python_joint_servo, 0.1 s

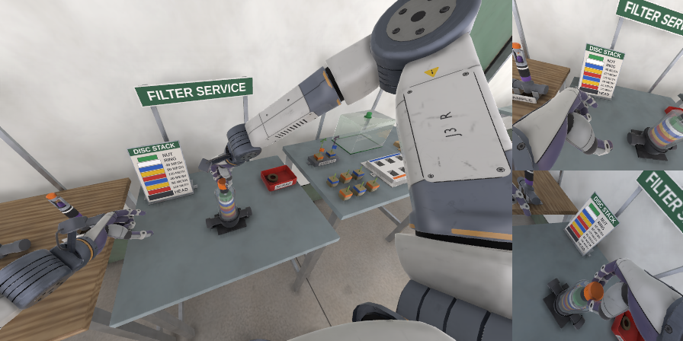R joints 130 20 -142 109 75 -28 74, 560 -66 236, -1 0 -100, 92 40 -1, 28, tips 14 24 124, 23 68 125, 6 67 125, -10 43 56, -22 42 51. L joints 25 69 -42 128 32 -38 103, 515 191 193, 26 -72 -64, -94 -33 -1, 49, tips 15 -3 124, 15 -90 126, 6 -43 74, -10 -40 66, -21 -39 60. Torso joints 729. Base. Camera 130 -30 649, 71 -26 -65, -34 -94 0
right.servo_j([2.271, 0.354, -2.470, 1.906, 1.312, -0.484, 1.298])
right.gripper.move(0.028)
right.move_thumb(0.014, 0.024, 0.124)
right.move_index(0.023, 0.068, 0.125)
right.move_middle(0.006, 0.067, 0.125)
right.move_ring(-0.010, 0.043, 0.056)
right.move_little(-0.022, 0.042, 0.051)
left.servo_j([0.440, 1.205, -0.734, 2.226, 0.557, -0.661, 1.805])
left.gripper.move(0.049)
left.move_thumb(0.015, -0.003, 0.124)
left.move_index(0.015, -0.090, 0.126)
left.move_middle(0.006, -0.043, 0.074)
left.move_ring(-0.010, -0.040, 0.066)
left.move_little(-0.021, -0.039, 0.060)
torso.move(0.729)
base.move(0.000, 0.000, 0.000)

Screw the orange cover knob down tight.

right.servo_j([2.155, 0.338, -2.270, 1.910, 1.228, -0.958, 1.751])
right.gripper.move(0.013)
right.move_thumb(0.019, 0.045, 0.118)
right.move_index(0.022, 0.056, 0.122)
right.move_middle(0.006, 0.059, 0.122)
right.move_ring(-0.010, 0.042, 0.056)
right.move_little(-0.021, 0.042, 0.051)
left.servo_j([0.439, 1.208, -0.734, 2.223, 0.560, -0.655, 1.804])
left.gripper.move(0.048)
left.move_thumb(0.015, -0.002, 0.124)
